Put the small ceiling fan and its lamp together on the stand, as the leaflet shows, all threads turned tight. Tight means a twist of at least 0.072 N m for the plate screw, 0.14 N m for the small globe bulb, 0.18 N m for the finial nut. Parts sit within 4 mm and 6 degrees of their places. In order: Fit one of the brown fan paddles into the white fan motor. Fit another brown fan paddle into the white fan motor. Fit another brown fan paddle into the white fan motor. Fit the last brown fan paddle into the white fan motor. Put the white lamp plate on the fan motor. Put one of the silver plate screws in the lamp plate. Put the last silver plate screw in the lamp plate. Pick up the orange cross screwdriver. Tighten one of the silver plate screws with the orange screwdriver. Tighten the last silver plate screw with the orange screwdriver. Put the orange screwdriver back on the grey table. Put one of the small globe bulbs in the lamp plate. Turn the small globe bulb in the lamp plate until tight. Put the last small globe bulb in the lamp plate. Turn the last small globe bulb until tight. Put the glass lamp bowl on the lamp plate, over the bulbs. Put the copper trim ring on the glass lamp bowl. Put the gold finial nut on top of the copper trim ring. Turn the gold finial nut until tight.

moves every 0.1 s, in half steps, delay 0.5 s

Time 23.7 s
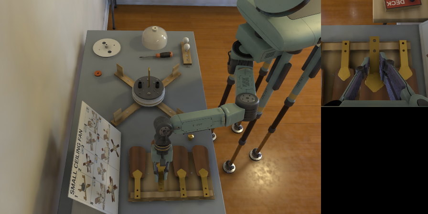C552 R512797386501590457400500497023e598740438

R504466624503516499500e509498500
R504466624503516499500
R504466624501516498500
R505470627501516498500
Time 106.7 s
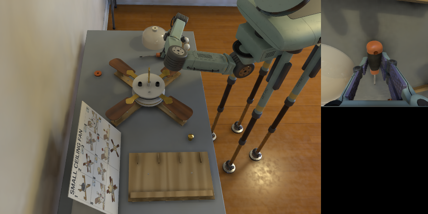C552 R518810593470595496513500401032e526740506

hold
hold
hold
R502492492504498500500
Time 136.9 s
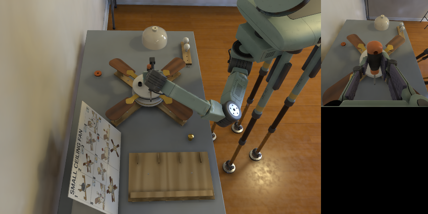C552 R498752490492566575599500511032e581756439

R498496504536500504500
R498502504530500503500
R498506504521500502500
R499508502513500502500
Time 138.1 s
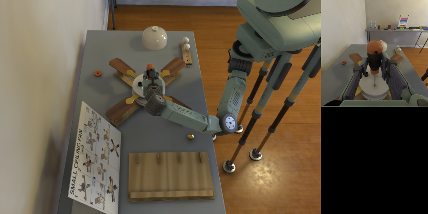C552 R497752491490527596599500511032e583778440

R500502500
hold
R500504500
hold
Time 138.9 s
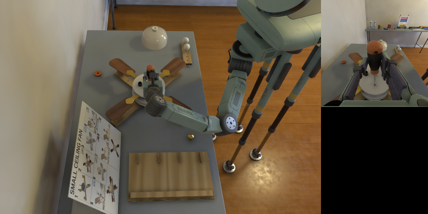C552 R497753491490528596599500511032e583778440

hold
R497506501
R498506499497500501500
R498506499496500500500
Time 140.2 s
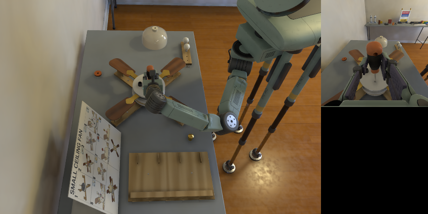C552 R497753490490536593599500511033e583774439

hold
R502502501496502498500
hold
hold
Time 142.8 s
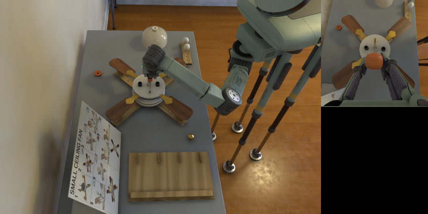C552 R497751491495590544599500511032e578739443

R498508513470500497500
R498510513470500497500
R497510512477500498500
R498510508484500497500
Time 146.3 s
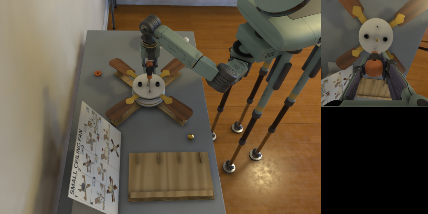C552 R496751498501600500597499523031e570718457

R499504497501424503500
R497504496501426503500e503506495
R499504497499426502500e499510493
R499504497499426502500
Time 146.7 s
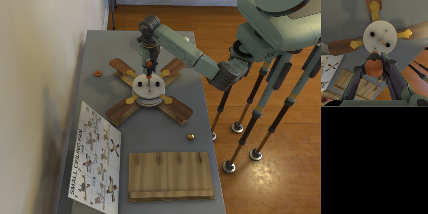C552 R496751498501600500577499564031e571716458

R500504496499426502500e505498498
R500504496499426502500e502504496
R500504496499426502500
R501504498499428502500e500506496
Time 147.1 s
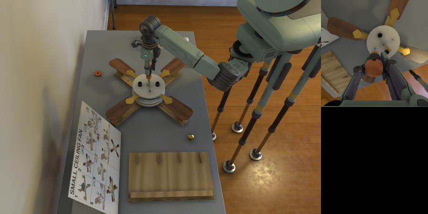C552 R496751498501600501532499595031e571717457

R501504498497438501500
R501504498498452499500
R501504498500470500500
hold
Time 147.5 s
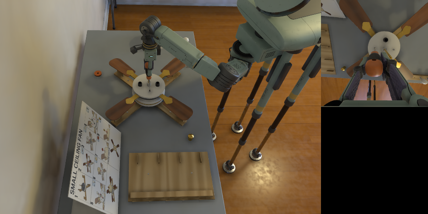C552 R496751497500600501480499598031e572717457

hold
hold
R499502497
R499500497
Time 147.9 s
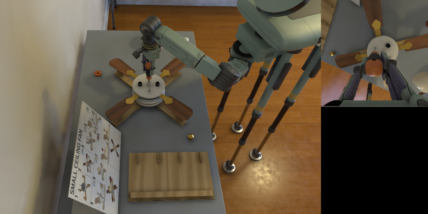C552 R496751497500600501443500582031e572716457

R497498496
R495498497
hold
R498500499
hold
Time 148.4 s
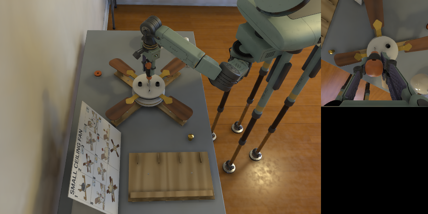C552 R496751497500600501441499581031e573716457

hold
R498500499497514501500
R497500501497528501500
R499500502499540502500e487520494
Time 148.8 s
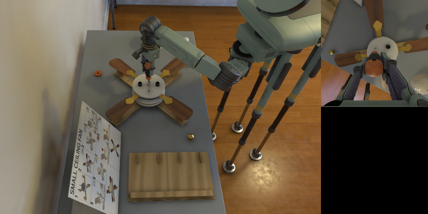C552 R496750496500600501441500581031e572716457

R499502502499550502500
R499502502500562500500
R498502504500574500500
R498502504500588500500
R500502504500600500500
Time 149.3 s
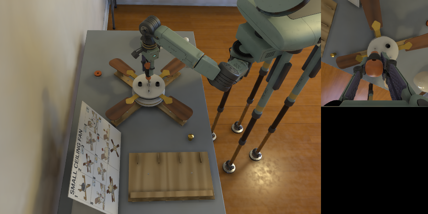C552 R495750497500600500449500586031e572717457

R500502504500608500500e489516499
R502502505500610500500e496504500
R504502506500610500500e502496501
R504502506498608499500e500498500
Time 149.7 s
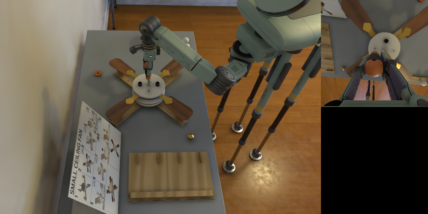C552 R495750497500600500492500600031e568722456

R505502504498608499500e496506500
R505500503501608498500e500500500
R506500501501610498500e503500499
R506500501499608497500e504496500
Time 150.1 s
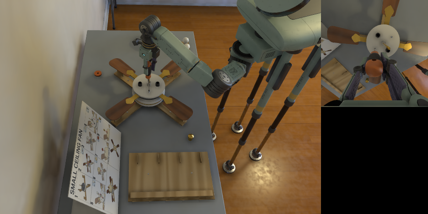C552 R495750498500600500563500578031e566726455

R504500500499608497500e500500500
R504500500499608497500e503498499
R505500498499608497500e501502498
R505500498499604497500e504494500
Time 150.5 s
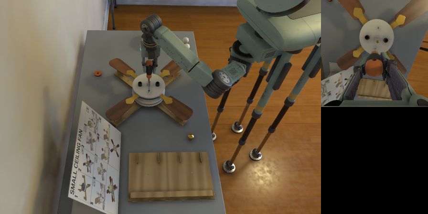C552 R496751499499600500600501509031e566726455

R504500497499592497500
R504500497498570499500
R503500499498540499500
R501500498499514497500
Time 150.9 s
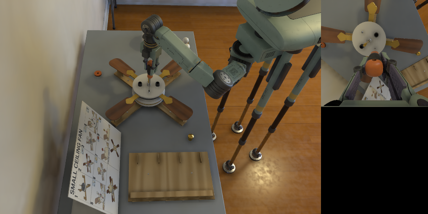C552 R497751499499600500576501435031e567726455

hold
hold
R500494500498486499500
R499488502498466499500
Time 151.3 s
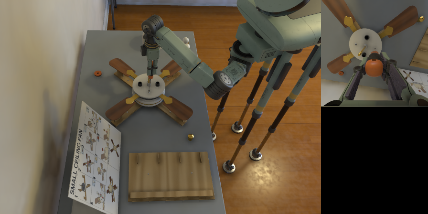C552 R498751499499600500520500402031e567727454

R498490504498432499500e512466512
R496496505500400500500e519460511
R494498504502382501500
R493498501502378501500
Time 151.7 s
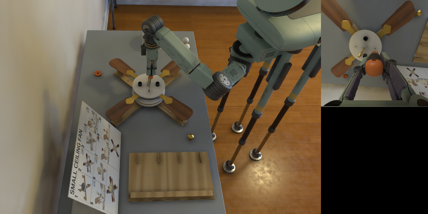C552 R498751499500600500514500401031e567728454

R494500499500376500500e511476510
R495500497500378500500e503492504
R495500497499380502500e497502501
R495500497500380500500e496504500
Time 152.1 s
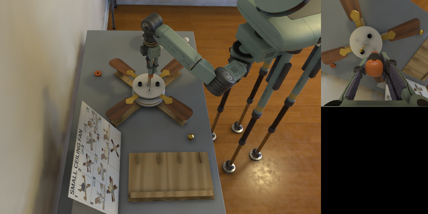C552 R497749499500600500565500424031e570720456

R497500496500376500500e502498501
R498500495500378500500e501502498
R499498493500378500500e503498499
R501498494500380500500e501500498
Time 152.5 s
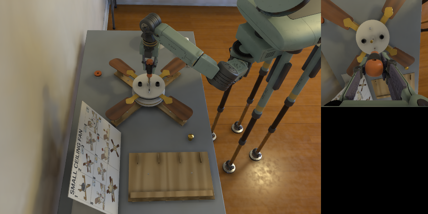C552 R496749499500600500600500494031e571716458

R503500495500378500500e504500497
R503500495500380500500e505500498
R503500495500376500500e504502497
R504500497500376500500e507496499
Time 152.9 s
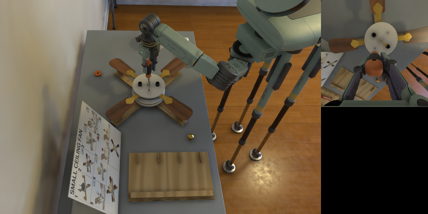C552 R495749498500600500568500574031e571717458

R505500498500376500500e504500497
R507498499500380500500e505498498
R506500501500378500500e505498498
R506500501500380500500e505498498
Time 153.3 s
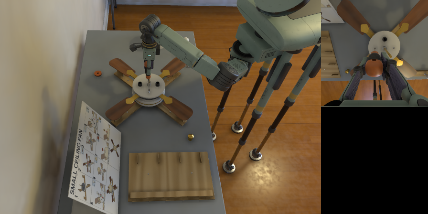C552 R495749497500600500487500599031e571716457

R504506502500396500500e502504496
R504512502500420500500
R502510501501452498500
hold
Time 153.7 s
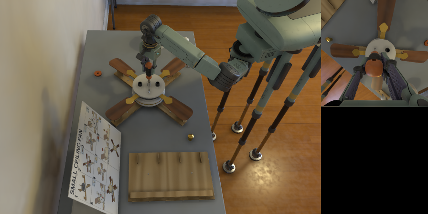C552 R496749497500600500415500552031e572716457

hold
hold
R500502500500528500500
R498504499500560500500
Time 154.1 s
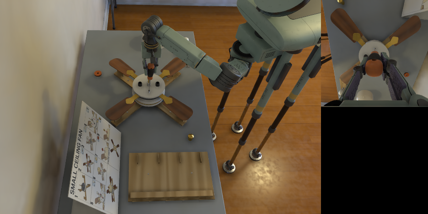C552 R497751497500600500402500480031e574716456

R496504500500592500500
R494504499501608498500
R494504499501618498500e469546491
R494504499501618498500
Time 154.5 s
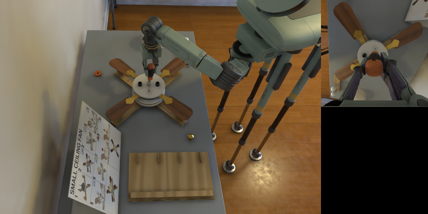C552 R497751497500600500404500473031e574715457

R495504502500620500500e487518498
R496504503500618500500
R496504505500620500500e499500502
R496504505501618498500e497502501
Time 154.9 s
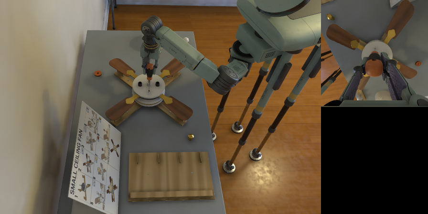C552 R497751497500600500405500531031e570721455

R497504505501620498500e502496501
R499504506501620498500
R502504505501622498500e502498501
R502504505501620498500
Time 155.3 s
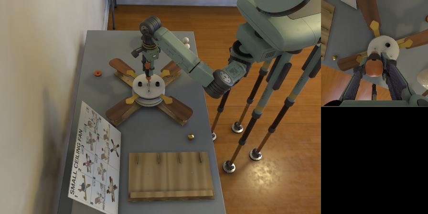C552 R496751497500600500462500593031e567726455

R503504504501618498500e505498498
R503504504501620498500e501502498
R505504503501620498500e505496498
R505504503500620500500e499506497
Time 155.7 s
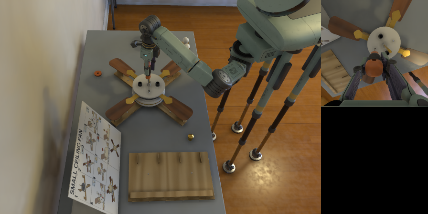C552 R495751498500600500555500583031e566725455

R506504501501620498500e506500496
R504504500501620498500e502506496
R505504498501620498500e506500496
R505504498500618500500e504504495
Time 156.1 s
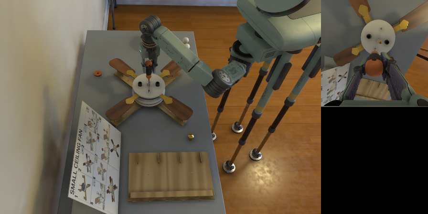C552 R495751499500600500597500523031e566725455

R504504497500602500500e508496497
R504502497501576498500
R501496498501530498500e504492502
R499488502500484500500
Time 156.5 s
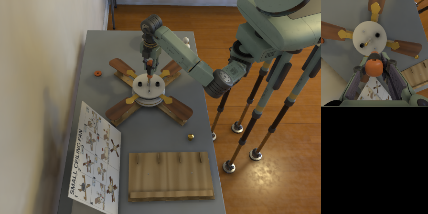C552 R497751499500600500581500441031e567726455

R498488504500436500500
R496494505500398500500e509476509
R495500502500380500500
R493500501500380500500
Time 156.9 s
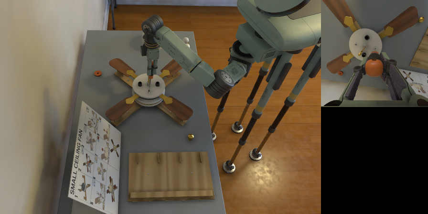C552 R498751499500600500521500402031e568725454

R496498500500380500500e507480508
R494498499500376500500e504488506
R495500497500378500500e499500502
R495500496500380500500e496506498
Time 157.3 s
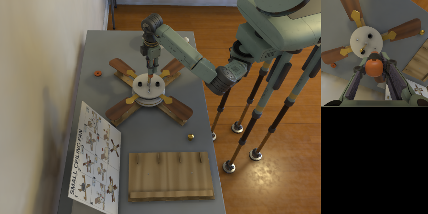C552 R497749499500600500558500418031e569721456

R495500496500378500500e498502499
R498500495500378500500e499504497
R500500496500378500500e503498499
R501500494500376500500e501502498
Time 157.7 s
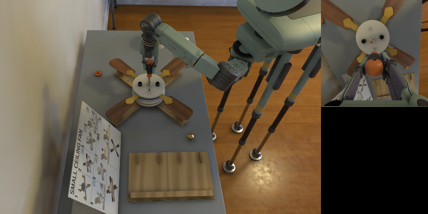C552 R496749499500600500600500494031e571716458

R501498494500380500500e501502498
R501500494500380500500e505498498
R503500495500378500500e504500497
R506500496500378500500e507496499
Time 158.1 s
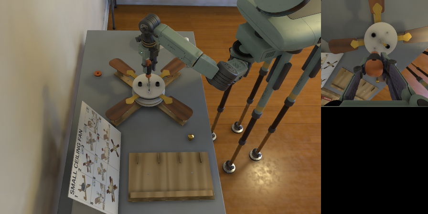C552 R495749499500600500569500573031e570717458

R505500498500378500500e504500497
R505498498500376500500e507496499
R507498499500378500500e505498498
R506500501500380500500e505498498
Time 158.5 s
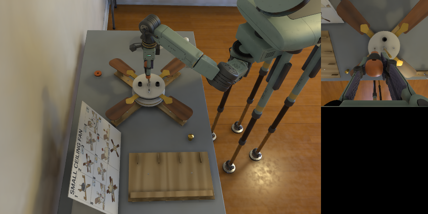C552 R495749497500600501486500599031e571717457

R505506503500398500500e500506496
R504512502501426498500e496514494
R500512500501482498500e490520493
R498506499500540500500e484526492
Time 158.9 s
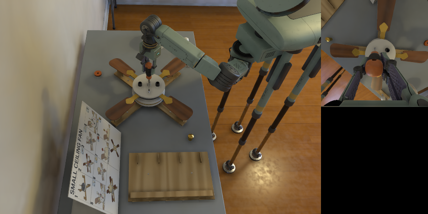C552 R496749497500600500414500552031e572716457

R496504498500586500500e485522495
R494504499501610498500
R494504499501618498500
R495504502501620498500
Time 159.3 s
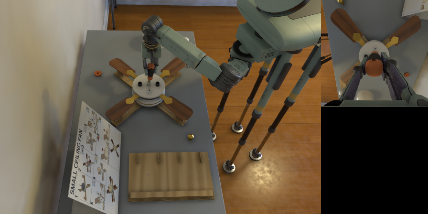C552 R497751497500600500402500479031e572718455

R495504502501620498500e489514499
R496504503501622498500
R496504503501620498500e496504500
R497504505501622498500e503492504
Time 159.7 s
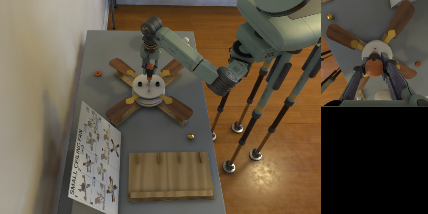C552 R497751497500600500405500531031e570722455

R499504506501622498500
R499504506501622498500e499500502
R500504504501622498500
R502504505501620498500e503498499
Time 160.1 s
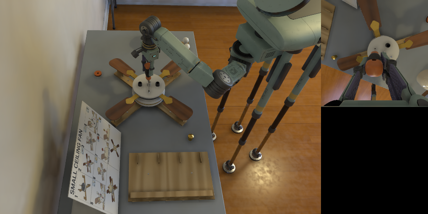C552 R495751497500600500461500592031e566726455

R503504504501618498500
R505504504501622498500e504496500
R505504503501620498500
R505504503500620500500e505496498
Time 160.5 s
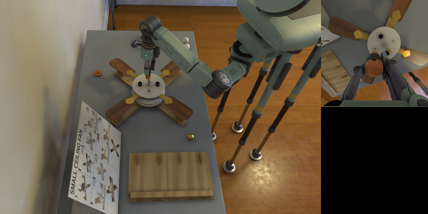C552 R495751498500600500556500583031e566726455

R506504501500618500500e504502495
R504504500500618500500e505496498
R505504498501620498500e504502497
R504504497501616498500e508496497
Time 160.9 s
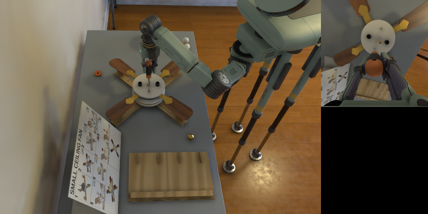C552 R495751499500600500597500523031e566726455

R504504497500600500500
R503504499500578500500
R501504498500544500500
R500504500500518500500
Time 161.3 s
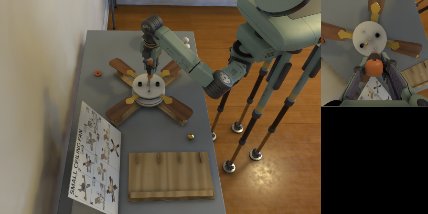C552 R497751499500600500580501440031e567726455

hold
hold
R500496500501486498500
R499488502501466498500
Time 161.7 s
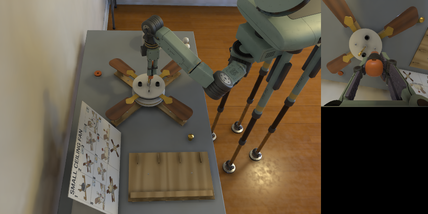C552 R498751499500600500521500402031e567727454

R498488504500430500500e514466509
R496494505500398500500e519456511
R495498502500382500500
R493498501500380500500
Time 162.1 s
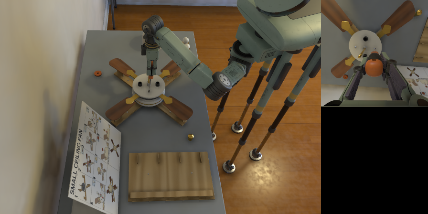C552 R498751499500600500513500401031e566728454

R494498499500376500500e511478510
R494500499499378502500e505488507
R495500497500380500500e499500502
R495500497500380500500e494506499
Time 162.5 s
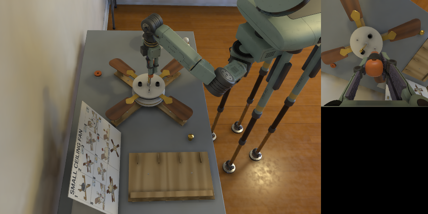C552 R497750499500600500557500418031e569722456

R495500496500380500500e498502499
R496500494500376500500e499504497
R499498493500376500500e503498499
R501500494500380500500e501502498
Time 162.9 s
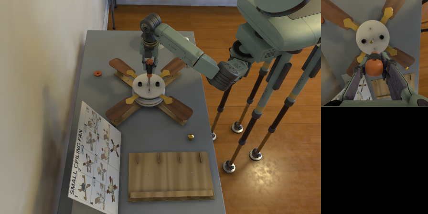C552 R496749499500600500600500494031e571716458

R501500494500378500500e504500497
R503500495500378500500e505498498
R504500495500376500500e504500497
R504500495500378500500e505498498
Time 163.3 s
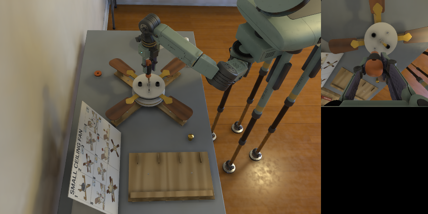C552 R495749498500600500568500573031e570717458

R504500495500376500500e504500497
R505498498500380500500e508492502
R506500501500380500500e507496499
R506500501500382500500e504502497
